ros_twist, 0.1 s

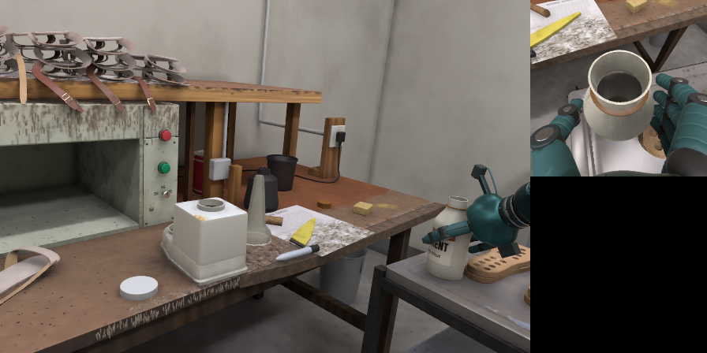R 622 -28 87, 73 30 -61, 40 -92 3, 91, tips 0 -55 144, 35 53 147, 12 53 147, -12 54 147, -35 54 147. Camera -178 375 383, 97 -1 -24, 1 -100 8

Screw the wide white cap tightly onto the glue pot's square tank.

twist: {linear: {x: -0.115, y: -0.047, z: 0.122}, angular: {x: 0.00, y: 0.00, z: 0.00}}
gripper: {position: 0.094}
thumb: {thumb_x: 0.000, thumb_y: 0.000, thumb_z: 0.000}
index: {index_x: 0.000, index_y: 0.000, index_z: 0.000}
middle: {middle_x: 0.000, middle_y: 0.000, middle_z: 0.000}
ring: {ring_x: 0.000, ring_y: 0.000, ring_z: 0.000}
little: {little_x: 0.000, little_y: -0.009, little_z: 0.000}
